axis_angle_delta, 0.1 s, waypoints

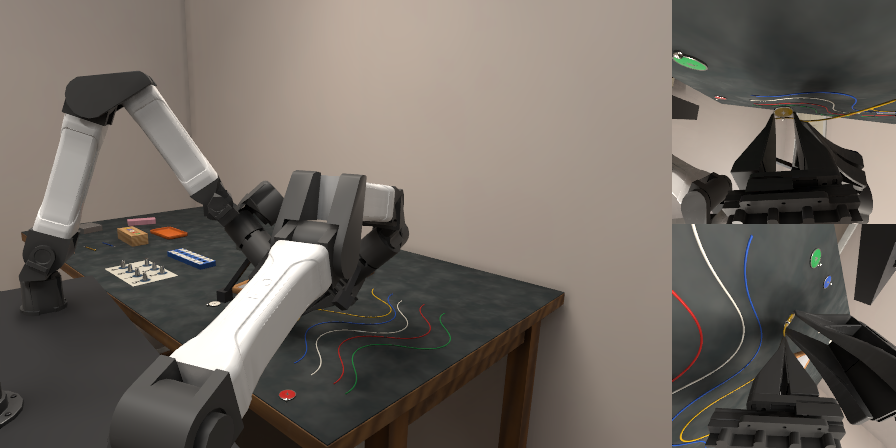R 425 45 48, -34 64 -69, -48 52 71, 0. L 395 54 44, 22 -78 -59, 91 39 -17, 24. Camera -28 -618 394, 60 77 -23, 79 -61 1

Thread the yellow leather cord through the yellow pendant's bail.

right position: -0.1 0.0 0.0; rotation: -0.44 0.80 0.40 0.5
left position: 0.0 0.2 -0.1; rotation: 0.42 0.91 0.04 0.2; gripper: 2.3
